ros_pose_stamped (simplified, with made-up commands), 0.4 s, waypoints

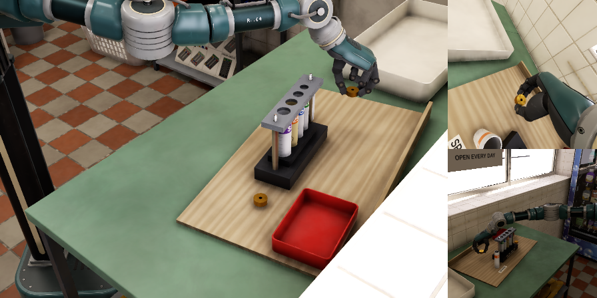R 789 -200 105, -1 0 -100, 100 -5 -1, 20, tips 15 29 124, 23 64 125, 6 65 125, -10 42 56, -22 42 51. Base. Camera 530 -1219 748, -3 79 -61, 100 -1 -5
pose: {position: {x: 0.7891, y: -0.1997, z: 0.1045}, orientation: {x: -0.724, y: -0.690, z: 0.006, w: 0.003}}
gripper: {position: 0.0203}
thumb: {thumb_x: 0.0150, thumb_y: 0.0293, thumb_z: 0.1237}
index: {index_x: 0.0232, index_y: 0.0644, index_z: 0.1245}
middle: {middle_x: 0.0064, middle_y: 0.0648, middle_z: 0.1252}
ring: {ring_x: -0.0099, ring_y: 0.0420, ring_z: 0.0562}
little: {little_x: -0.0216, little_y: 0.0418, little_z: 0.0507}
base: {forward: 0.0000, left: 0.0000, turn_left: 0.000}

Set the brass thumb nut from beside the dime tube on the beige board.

pose: {position: {x: 0.7914, y: -0.1990, z: 0.0541}, orientation: {x: -0.810, y: -0.586, z: 0.008, w: -0.002}}
gripper: {position: 0.0060}
thumb: {thumb_x: 0.0148, thumb_y: 0.0431, thumb_z: 0.1196}
index: {index_x: 0.0225, index_y: 0.0587, index_z: 0.1225}
middle: {middle_x: 0.0062, middle_y: 0.0568, middle_z: 0.1221}
ring: {ring_x: -0.0100, ring_y: 0.0422, ring_z: 0.0560}
little: {little_x: -0.0212, little_y: 0.0418, little_z: 0.0506}
base: {forward: -0.0002, left: 0.0001, turn_left: -0.001}
